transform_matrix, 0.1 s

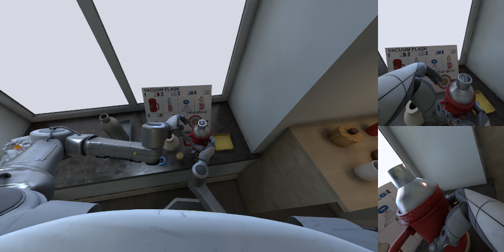R 515 -43 99, 81 39 -44, 43 -90 -1, 94, tips 9 -6 134, 26 106 136, 7 104 136, -10 103 132. L 492 32 229, 11 -56 -82, -98 -20 1, 81, tips 11 -2 134, 25 -99 136, 7 -100 136, -11 -44 71. Base. Head 3 54. Camera 126 5 770, 58 3 -81, 5 -100 0
right matrix: 0.398 0.433 0.809 0.515 0.186 -0.901 0.391 -0.043 0.898 -0.005 -0.440 0.099; gripper: 0.094; thumb: 0.009 -0.006 0.134; index: 0.026 0.106 0.136; middle: 0.007 0.104 0.136; ring: -0.010 0.103 0.132
left matrix: 0.172 -0.979 0.112 0.492 -0.802 -0.205 -0.561 0.032 0.572 0.007 -0.820 0.229; gripper: 0.081; thumb: 0.011 -0.002 0.134; index: 0.025 -0.099 0.136; middle: 0.007 -0.100 0.136; ring: -0.011 -0.044 0.071
base: 0.000 0.000 0.000
head: 0.054 0.943

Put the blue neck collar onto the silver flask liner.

right matrix: 0.397 0.433 0.809 0.515 0.187 -0.901 0.390 -0.043 0.898 -0.004 -0.439 0.099; gripper: 0.080; thumb: -0.006 0.034 0.132; index: 0.026 0.094 0.138; middle: 0.006 0.087 0.135; ring: -0.010 0.098 0.133
left matrix: 0.228 -0.962 0.149 0.475 -0.793 -0.273 -0.545 0.066 0.565 0.006 -0.825 0.197; gripper: 0.082; thumb: 0.010 -0.002 0.134; ring: -0.011 -0.044 0.070
